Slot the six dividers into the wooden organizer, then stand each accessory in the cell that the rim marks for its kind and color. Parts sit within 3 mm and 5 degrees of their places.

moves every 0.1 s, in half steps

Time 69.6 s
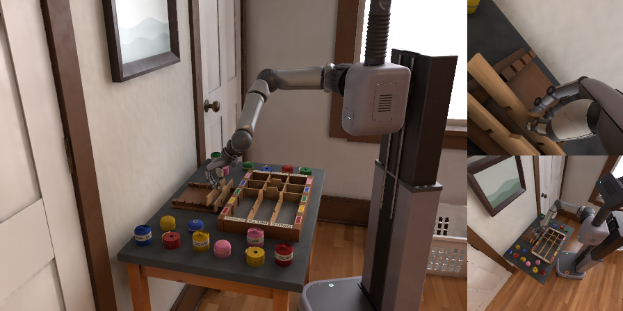C521 R479651575500600499404500528001t515531606i522542602m503545605r490546602e531569627

R501414497e506456523
R502424499
R501448497
Ri495491495m501499501r499498499
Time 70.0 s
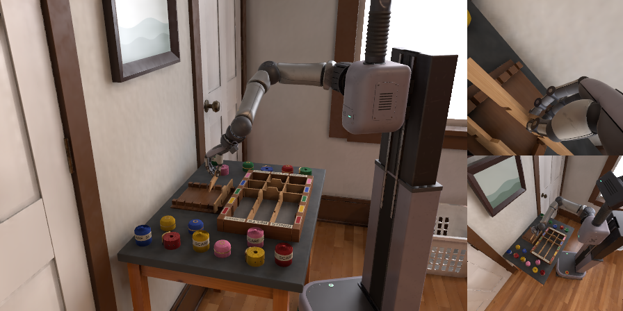C521 R479640576500600499404500528000t514530606i522541601m503546605r490547603e532562630

Ri494489493m502499501r499497498
hold
Rm502498500r500496498
Rm501498499r501497498
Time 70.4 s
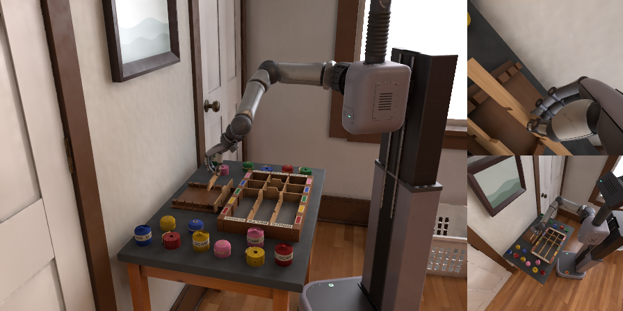C521 R479640576500600499404500528000t513530606i520541601m505546606r488546601e532562630

R505490496500496500500i496488492m499498498r502497499
R507474491500490500500
R520468478500474500500
R536474462500450500500
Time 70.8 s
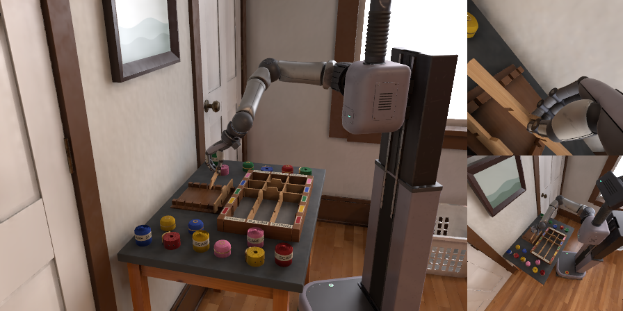C521 R481637574500600499402500520000t512530606i518541601m504545605r490545601e532560631

R552484448503430501500
R560492441503418501500
R568496440506414500500e508492516
R575498442510414499500e506490511
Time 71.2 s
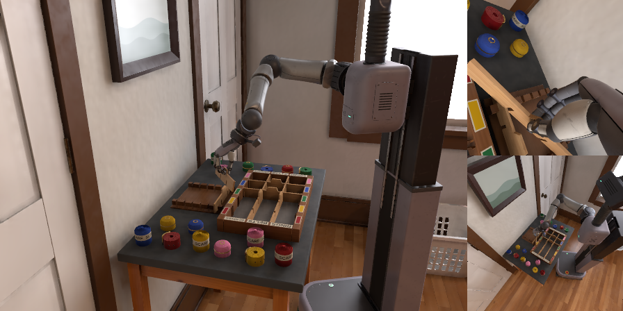C521 R490635565500600502403500476000t512530606i518541601m504545605r490545601e533557634

R584500450515416499500e503484503
R595498456520418502500
R603498462524418502500
R612498467529418503500
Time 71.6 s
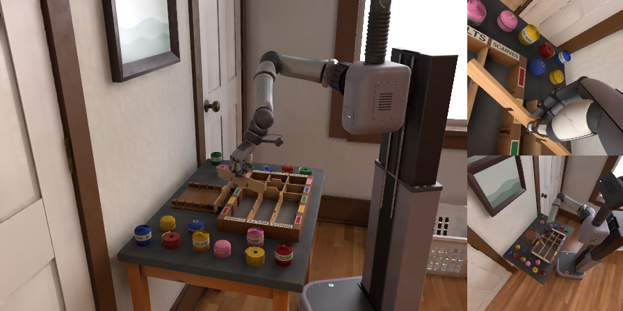C521 R505635558496599512425505434000t512530606i518541601m504545605r490545601e534554634

R613510471529424503500
R613526473527432503500
R600540478520450502500
R577546484513470500500
